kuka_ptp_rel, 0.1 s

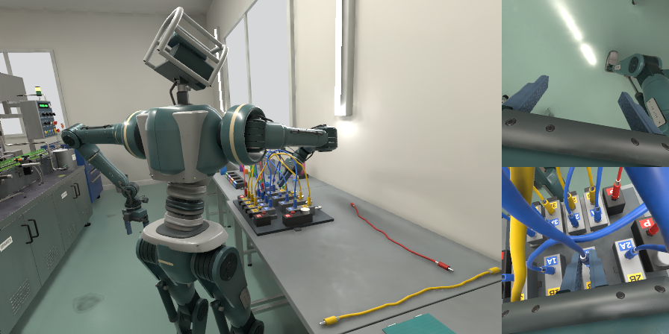R joints 80 33 -96 66 128 -87 -108, 474 -140 968, -47 47 -75, 71 71 0, 12. L joints 72 105 -145 128 -149 36 -129, 89 404 791, 0 -2 -100, 0 -100 2, 110. Torso joints 469. Base. Camera -659 -607 1332, 86 47 -22, 47 -88 -6

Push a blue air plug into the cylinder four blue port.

R: GRIP(0.2)
